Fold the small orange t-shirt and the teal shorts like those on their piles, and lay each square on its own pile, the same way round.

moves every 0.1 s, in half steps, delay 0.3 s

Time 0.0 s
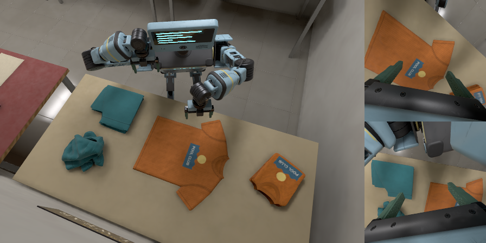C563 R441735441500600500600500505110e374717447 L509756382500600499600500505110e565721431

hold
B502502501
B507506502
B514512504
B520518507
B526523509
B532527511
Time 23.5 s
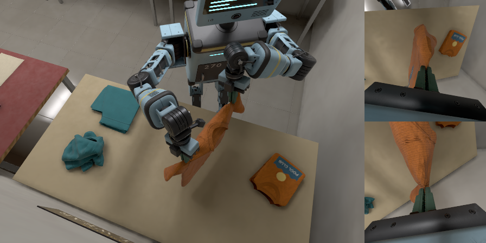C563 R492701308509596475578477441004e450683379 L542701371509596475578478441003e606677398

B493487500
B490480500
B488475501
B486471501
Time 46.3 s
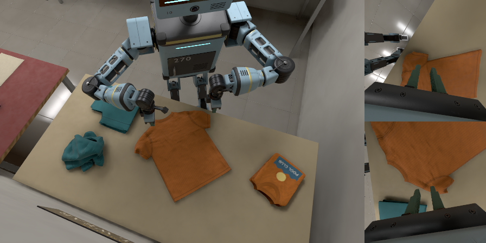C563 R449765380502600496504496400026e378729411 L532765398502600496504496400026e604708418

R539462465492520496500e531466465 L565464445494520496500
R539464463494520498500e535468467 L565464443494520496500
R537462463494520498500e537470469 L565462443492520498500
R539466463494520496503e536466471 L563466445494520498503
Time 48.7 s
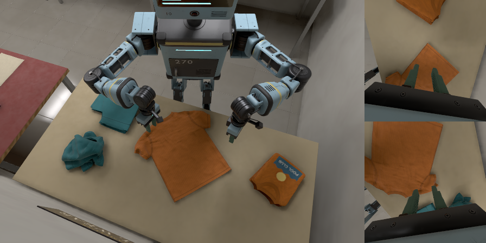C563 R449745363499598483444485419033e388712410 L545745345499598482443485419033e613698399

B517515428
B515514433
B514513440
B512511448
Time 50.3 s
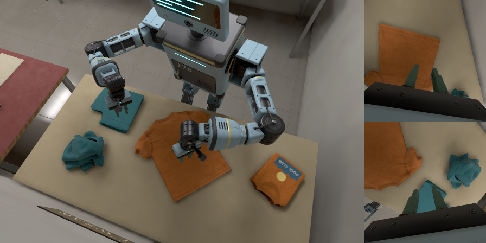C563 R413745382491598485413485453033e380712453 L491745323491598485413485453033e573698338

R498548498e490566486 L498548498e492590482
R500552500e490568486 L502554500e494590484
R502544500e492562488 L502544500e494580486
R500536502e494556488 L500536500e492568488
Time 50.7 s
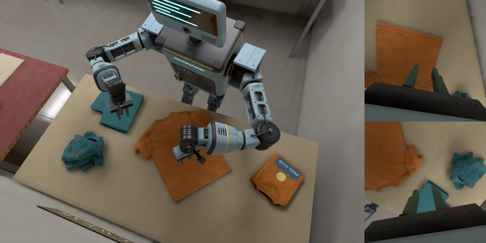C563 R412753382492599487413487452033e379720452 L491753323492599487413486453033e572710336

R500536500e494554490 L498536500e490562490
R500536500e496550490 L500536500e492560492
R500532500e496546490 L500532500e492556492
R500532500e496548492 L500532500498500500500e492558494
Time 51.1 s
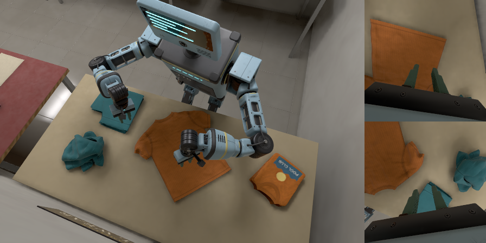C563 R413763382492599486413487452033e377734449 L491763323491599487413486453033e570728333

R500536500498500500500e498548492 L500534500e492558494
R500532500498500502500e498544492 L500532500e492556494
R500524500e498540490 L500524500498500500500e490554494
Re500526492 Le490540496
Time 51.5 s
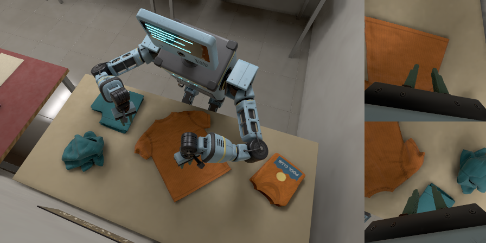C563 R413771382492599486413486452033e376745447 L491771323491599486413486453033e569741331

R500500500498500500500 L500500500
hold
hold
hold
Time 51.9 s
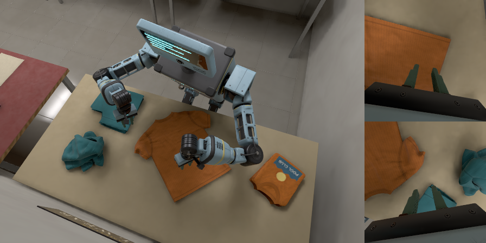C563 R413774382491599485413485452033e376753445 L491774323491598485413485453033e566752330

R500504498 L500504496
R502506492502500498500 L496508486502500500500e502492498
R506510486504500498500e504492488 L490514472504500498500e500482496
R510514478506500498500e504482482 L483522452506500498500e494474498
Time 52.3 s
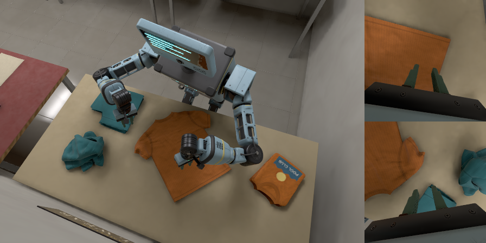C563 R413774382491598485413485452033e376753446 L491774323491598485413485453033e566752330

R511518470508500496500e508478478 L479528440508500496500e484468494
R513522466508500494500e510480474 L477532436508500496500e476474496
R513524466508500494500e512480474 L477532434508500496500e466488497
R513526466510500494500e513482470 L477534436510500496500
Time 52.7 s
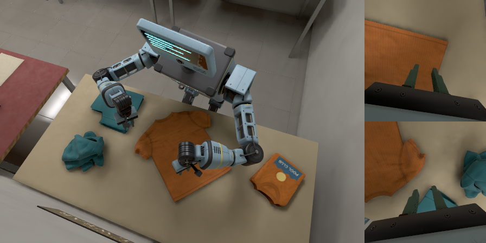C563 R414777378493599488413488452033e376752443 L488778315493599488413488453033e566749329

R513530466512502494500e515484468 L477538440510500496500
R513540460510502494500e519490466 L479548448508500496500
R513550458508500496500e521506468 L481556458508500496500
R511554462 L485554470
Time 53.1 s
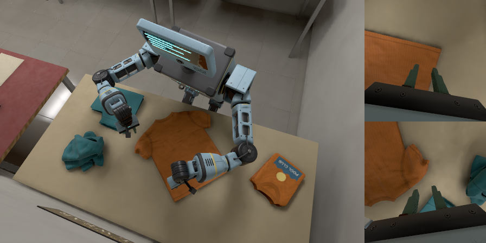C563 R417782370497600496412496452033e379747437 L483785301497600496413495452033e558745329

R509554470 L490550482
R506542480 L494538490
R502528488 L498524498
R500514496 L500512500
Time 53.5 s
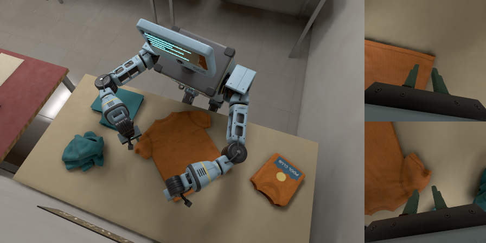C563 R419793362500600501412500452033e384748429 L480797293499600501412500452033e548748330

hold
hold
R500500500
R500502500
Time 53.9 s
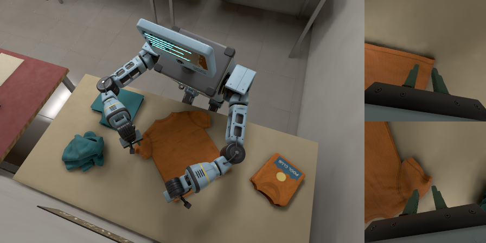C563 R420799360500600501412500452033e385751427 L479801292499600500412499452033e546751331

R506508496 L500506498500500498500
R510516494 L502514498
R512526492 L502522498
R512534494498500498500 L502528498500502500500
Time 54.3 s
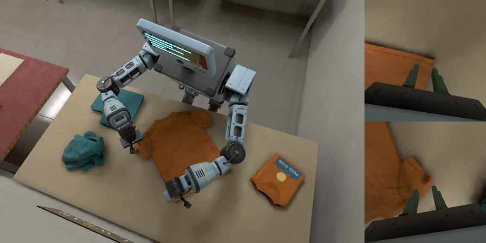C563 R420799360500600501412500452033e385751427 L479801292499600500412499452033e546751331

R508540496 L500532500
R502542500 L500532500
R500530500 L500522500
R500518500 L500514500
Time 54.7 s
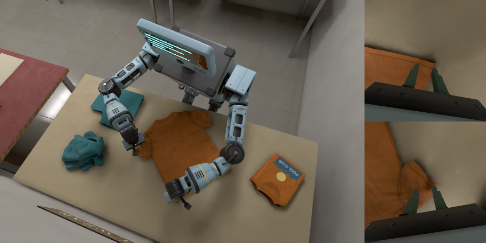C563 R423805358501600500412500452033e387754426 L480807291500600500412500452033e546753331

R500508500
hold
L500500500
hold
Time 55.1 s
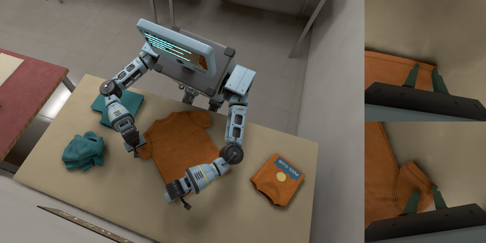C563 R423811358501600500412500452033e387757427 L480811291500600500412500452033e546755332

hold
R500502500 L500504500
R500506500 L500506500
R500508500 L500506500
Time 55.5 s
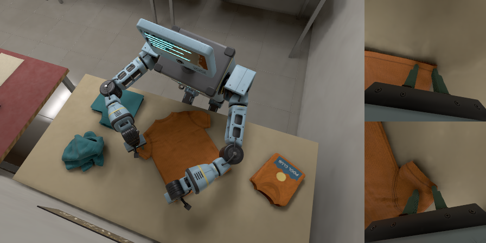C563 R423811358501600500412500452033e387757427 L480811291500600500412500453033e546755332

R500508500 L500506500
R500508500 L500506500
R500506500500500500492 L500506500500500500492
R500508500 L500508500
